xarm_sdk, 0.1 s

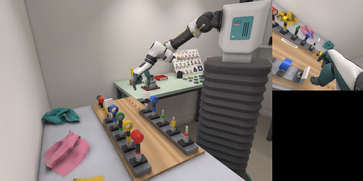R 375 -421 184, 0 0 -100, 80 -60 0, 39, tips 15 10 124, 15 83 125, 7 44 74, -10 40 66, -21 39 59. Base. Camera 1079 12 459, -78 -52 -34, -54 84 -4
arm.set_servo_cartesian([374.9, -420.6, 183.8, 179.9, -0.1, 52.9])
arm.set_gripper_position(343)
arm.move_thumb(14.8, 10.0, 124.1)
arm.move_index(14.8, 83.4, 125.3)
arm.move_middle(6.6, 44.0, 73.6)
arm.move_ring(-10.0, 40.2, 65.9)
arm.move_little(-21.2, 38.6, 59.4)
base.move(0.0, 0.0, 0.0)

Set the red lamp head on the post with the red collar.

arm.set_servo_cartesian([382.2, -477.9, 183.9, 180.0, -0.1, 40.1])
arm.set_gripper_position(345)
arm.move_thumb(15.1, 9.3, 124.1)
arm.move_middle(6.6, 43.8, 72.9)
arm.move_ring(-10.0, 40.5, 65.5)
arm.move_little(-20.9, 38.7, 59.4)
base.move(0.0, 0.1, 0.0)
